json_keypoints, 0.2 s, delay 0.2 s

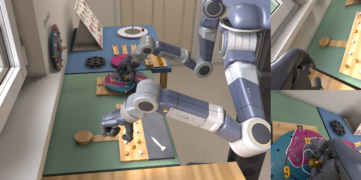R 468 -215 27, -1 0 -100, 83 -56 -1, 13, tips 18 27 107, 18 67 108, 7 43 68, -9 40 60, -21 40 54. L 447 365 141, 0 0 -100, -85 53 0, 12, tips 17 -28 107, 18 -66 108, 6 -43 74, -10 -40 66, -22 -39 60. Base. Camera 357 1080 760, 4 -85 -52, -100 -5 -1
{"right": {"points": [468.8, -214.9, 147.3, 454.1, -205.4, 27.4, 481.7, -224.0, 27.2], "thumb": [17.7, 26.8, 106.7], "index": [17.8, 66.7, 108.2], "middle": [6.6, 43.3, 67.7], "ring": [-9.5, 40.3, 60.0], "little": [-21.5, 40.0, 54.2]}, "left": {"points": [447.0, 364.8, 260.6, 433.1, 373.4, 140.6, 460.1, 356.5, 140.5], "thumb": [17.1, -27.7, 106.7], "index": [17.6, -66.0, 107.9], "middle": [6.1, -43.3, 74.0], "ring": [-9.7, -40.4, 66.0], "little": [-21.5, -39.2, 59.9]}, "base": [0.0, 0.0, 0.000]}

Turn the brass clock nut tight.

{"right": {"points": [471.9, -213.4, 147.0, 455.3, -217.9, 27.1, 487.6, -209.7, 27.0], "thumb": [17.8, 27.1, 106.8], "index": [17.9, 67.4, 108.1], "middle": [6.6, 43.2, 71.1], "ring": [-9.5, 40.3, 62.0], "little": [-21.5, 40.0, 56.2]}, "left": {"points": [447.6, 365.2, 260.1, 433.6, 373.7, 140.2, 460.7, 356.8, 140.1], "thumb": [17.2, -27.6, 106.7], "index": [17.5, -65.4, 108.1], "middle": [6.1, -43.3, 73.7], "ring": [-9.7, -40.3, 65.7], "little": [-21.3, -38.8, 59.8]}, "base": [-0.1, -0.1, 0.000]}
